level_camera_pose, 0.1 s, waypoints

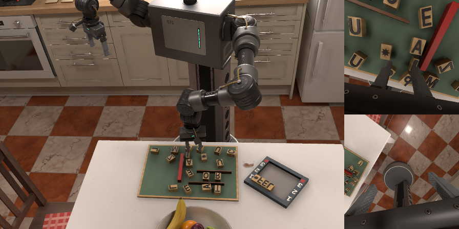R -408 808 1384, 0 100 0, -66 0 75, 110. L -22 1185 1089, 0 100 0, -100 0 2, 41. Camera 1999, -7 66 74, 99 10 0
R398702596500600500434500575110 L495796522500600500400500502041

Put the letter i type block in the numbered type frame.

L487798527500600501400500510041
